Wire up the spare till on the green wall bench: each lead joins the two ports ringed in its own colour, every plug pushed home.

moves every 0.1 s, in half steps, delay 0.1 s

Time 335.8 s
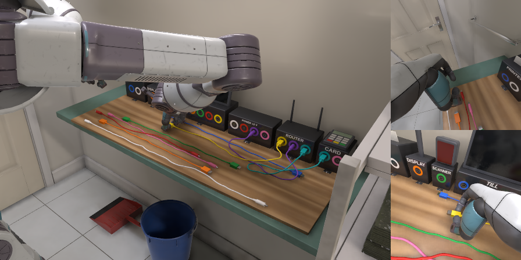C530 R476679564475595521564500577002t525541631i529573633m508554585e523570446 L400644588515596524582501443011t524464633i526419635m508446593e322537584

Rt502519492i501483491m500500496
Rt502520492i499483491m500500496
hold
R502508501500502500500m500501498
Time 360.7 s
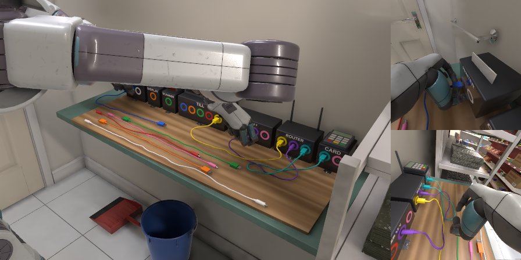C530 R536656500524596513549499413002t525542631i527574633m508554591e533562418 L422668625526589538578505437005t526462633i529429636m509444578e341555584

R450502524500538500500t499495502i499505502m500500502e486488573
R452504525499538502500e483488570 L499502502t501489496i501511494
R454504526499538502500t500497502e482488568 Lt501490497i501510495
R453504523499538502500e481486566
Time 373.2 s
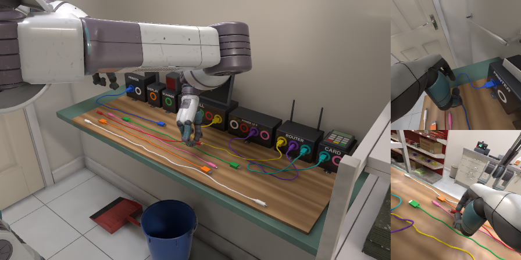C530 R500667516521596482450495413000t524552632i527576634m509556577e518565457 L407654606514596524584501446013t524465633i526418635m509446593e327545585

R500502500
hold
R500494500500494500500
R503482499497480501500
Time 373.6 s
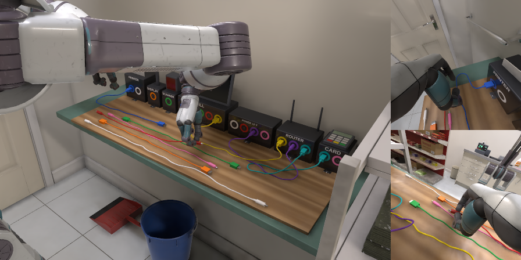C530 R500667516521596482451494413000t524552632i526576634m509556578e518565458 L407654606514596524584502446013t524465633i526418635m509446593e327545585

R507470500496468502500
R514466499495464504500t500507496i502492496
R520472498493464503500
R529480499495464501500
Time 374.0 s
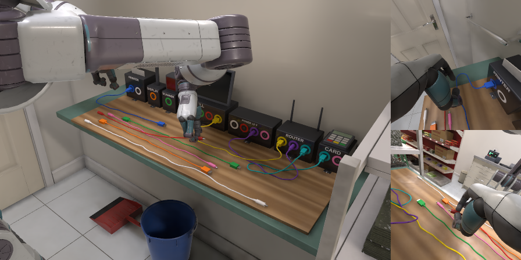C530 R502662516523596484471491405000t524552632i527576634m509556578e518560459 L407654606514596524584501446013t524465633i526418635m509446593e327545585

R533488499495462501500t500508496m500500501
R538494500493462500500t499507496
R538498500493462500500t499508496i501491496
R538502500494462499500t500510495i501489495
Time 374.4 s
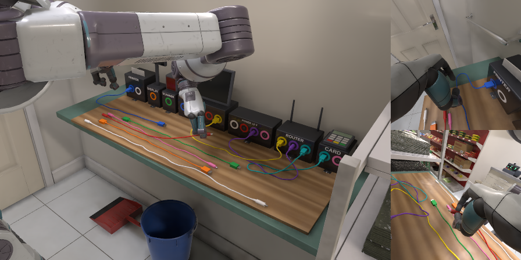C530 R509659515526596487497487401000t523552632i527576634m509556579e519556459 L407654606514596524584502446013t524465633i526418635m509446593e327545585

R536504499494462499500i502489494
R536504499494464499500
R536502499496464500500t501512494i503487493
R538504500496462500500t501510495i502489494m500500499e504476498
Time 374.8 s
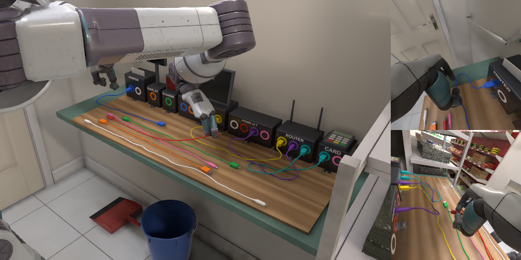C530 R517660516529595490523483404000t522552632i527576634m509556579e519553459 L407654606514596524584501446013t524465633i526418635m509446593e327545585

R537506501494462499500
R535506505495462497500t500509495
R534510506495462497500t501511493i502487493
R531514507495462497500t501513492i502485492
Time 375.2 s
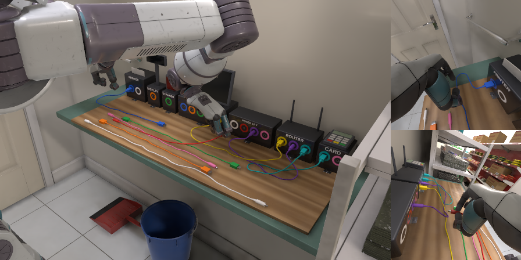C530 R524661516532595494548479415000t521552632i528576634m509556578e520549458 L407654606514596524584501446013t524465633i526418635m509446593e327545585

R529518511495464497500t502515491i502483490m500500501
R524520515498462496500t503517490i503481489
R518520516498468496500t503517490
R509512508498482499500
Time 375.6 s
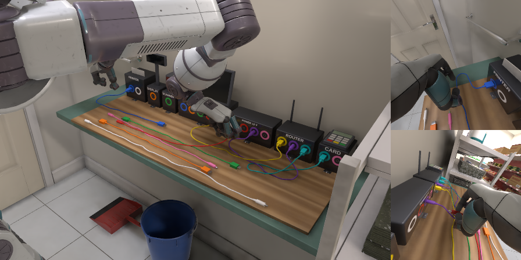C530 R530665519534594500568475431000t521552632i527576634m509556579e520548459 L407654606514596524584501446013t524465633i526418635m509446593e327545585

R502504504500494500500t503516491i502483490
Rt502512493i500487492m500500499
Rt502508496i499491495m500501498
Rt503505498i499494497
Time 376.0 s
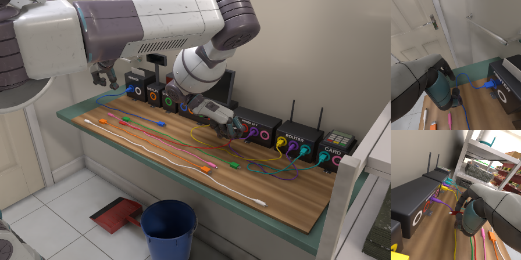C530 R531666520535594501571475434000t519553632i528575634m509556578e520548459 L407654606514596524584501446013t524465633i526418635m509446593e327545585

Ri501493496
Rm500500501
hold
R502500501
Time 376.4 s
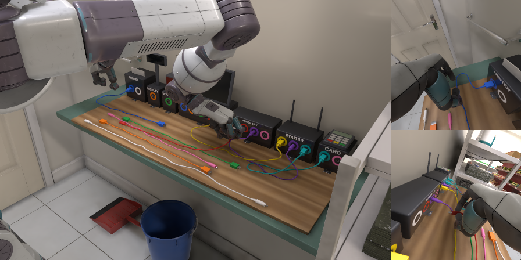C530 R531666520535594501571475434000t520552632i527576634m509557577e520548459 L407654606514596524584501446013t524465633i526418635m509446593e327545585

R508502514504510498500
R516506528509520494500
R521508539511526490500t503507496i501491495
R522508544511526490500t503510495i501489494m500499501
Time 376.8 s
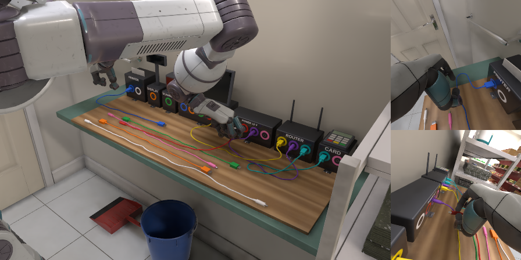C530 R533667523537593502564476427000t520552632i527576634m509557578e517552462 L407654606514596524584502446013t524465633i526418635m509446593e327545585

R522506541511526490500t503512494i502487493
R519504538510522492500t504514493i503485492
R516504528506514494500t504516491i503483490
R515502521t504517490i503482489
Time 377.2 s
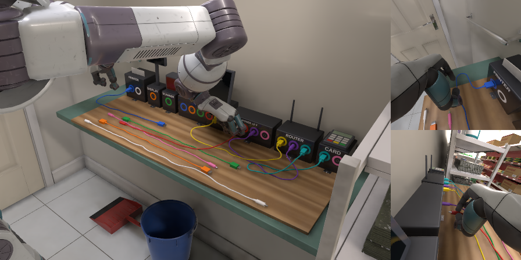C530 R538668531543590501549477416000t520552632i528576634m509556579e513557468 L407654606514596524584502446013t524465633i526418635m509446593e327545585

R512500514
R510500511t504514492i503484490m500500499
R507500511t503510495i503488493m500501498
R509500512t503506497i502492495
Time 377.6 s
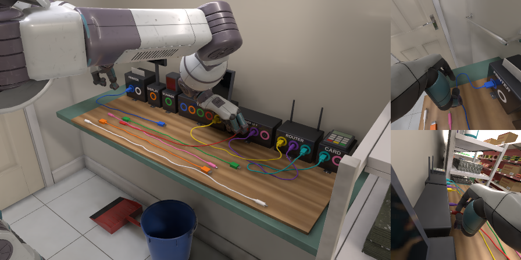C530 R540668534543590500548477415000t519552632i527576634m509556578e511558470 L407654606514596524584502446013t524465633i526418635m509446593e327545585

R507498511t503507497i502491495
Rt504508496i502489494m500500501
Rt505510495i502487493
Rt505512494i503485492
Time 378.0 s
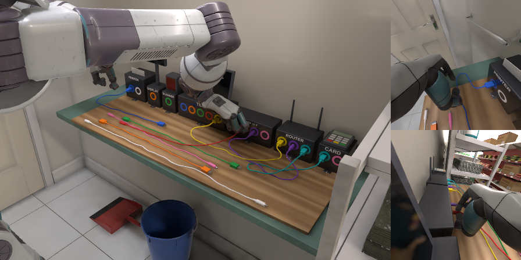C530 R540668535544590501548477415000t518553631i527576634m509556577e511559470 L407654606514596524584501446013t524465633i526418635m509446593e327545585

R504502505t506515492i503482490
R498500499t506516491i503481489
R494500491t506517491i503480488
R491502488493490507500
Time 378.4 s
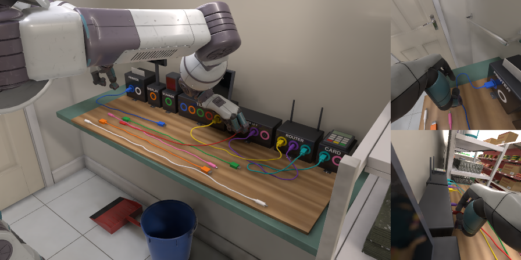C530 R540668535544590501548478415000t518553631i527576634m509556578e511558469 L407654606514596524584501446013t524465633i526418635m509446593e327545585

R493502489484480514500t506514494i503483491
R499498495487482513500t506509496i499489494m500500499
Rt506508497i497492495
Rt506505498i497494496
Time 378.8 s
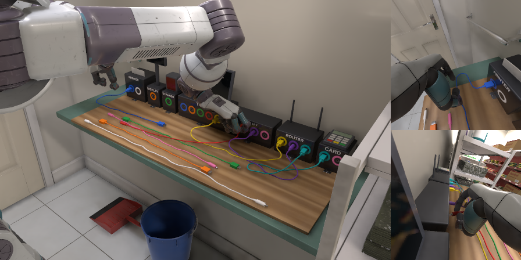C530 R539668533537593499558476422000t517553632i530574634m509556578e513556468 L407654606514596524584501446013t524465633i526418635m509446593e327545585

Ri499493496
Ri501491495m500500501
hold
hold
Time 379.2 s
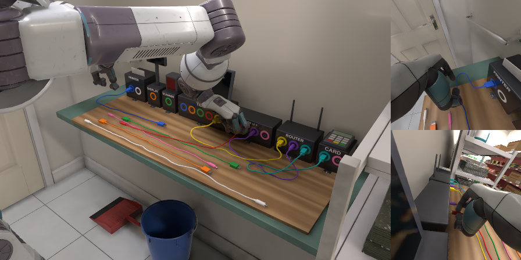C530 R539668533537593498558476422000t519552632i527576635m509556578e513556468 L407654606514596524584501446013t524465633i526418635m509446593e327545585

R504498505500506500500
R509496512500512500500
R511496516
R509498515
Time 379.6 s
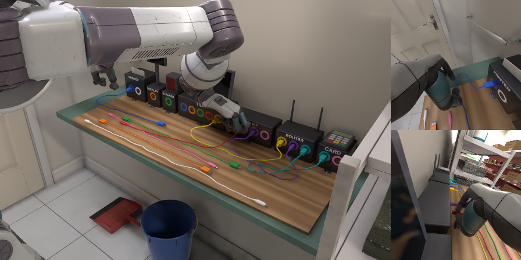C530 R540667534537593497554476419000t519552632i527576635m509556578e512557469 L407654606514596524584502446013t524465633i526418635m509446593e327545585

Rt503508496i502490494
R506498509500500500500t507512494i502489495
Rt507514492i502487494
R504502505t508516491i503485493
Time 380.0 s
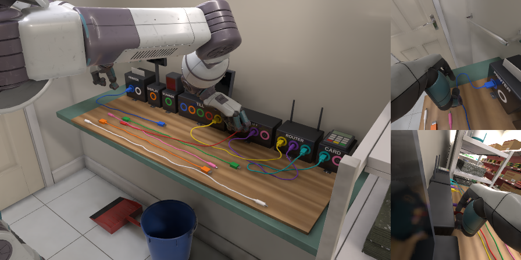C530 R540667535537593497554476419000t519552632i527576635m509556578e511557470 L407654606514596524584501446013t524465633i526418635m509446593e327545585

Rt508518489i503483491
Rt509519488i504482490
hold
hold
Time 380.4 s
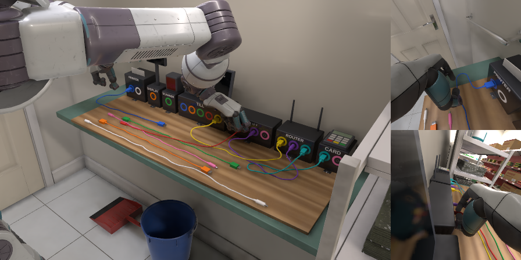C530 R540667535537593497554476419000t519553632i529576635m509556578e511558470 L407654606514596524584501446013t524465633i526418635m509446593e327545585

R506500509
R505500510
hold
hold
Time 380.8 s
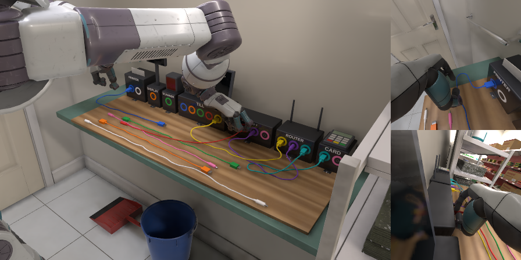C530 R541668535537593497554476419000t520553632i532575635m509556578e511558470 L407654606514596524584502446013t524465633i526418635m509446593e327545585

R493498493
R479498478
R469498462
R465496458t507517489i498484491
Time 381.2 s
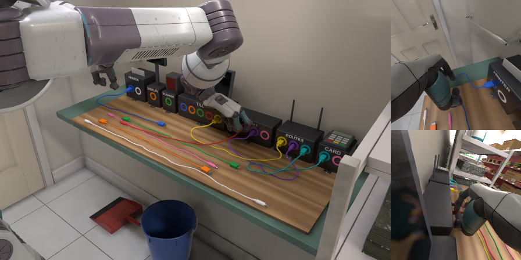C530 R538668533537593497554476419000t520553632i532575634m509556578e513556468 L407654607514596524584501446013t524465633i526418635m509446593e327545585

R467496454t507518488
R468496457i498483490
R469498458t508519488
R470498461e512486484
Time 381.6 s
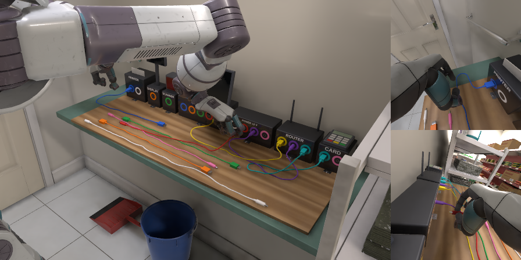C530 R532667523537593497554476419000t519553632i526576635m509556578e517554463 L407654606514596524584501446013t524465633i526418635m509446593e327545585

R470498461
R474496466
R483498478t508517489i504483490
Rt507514492i503487493m500500499
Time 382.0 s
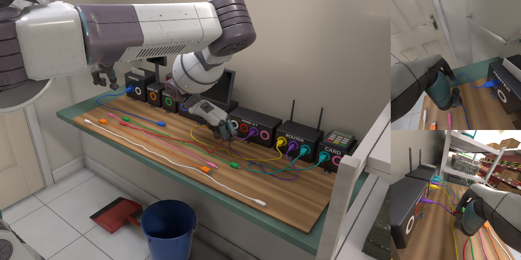C530 R526666516537593497554476419000t519553632i527576635m509556578e519552460 L407654606514596524584501446013t524465633i526418635m509446593e327545585

R500500500t506510495i502490495m500500498
Rt504508496i499493497m500500499
hold
Ri500492496m500500501
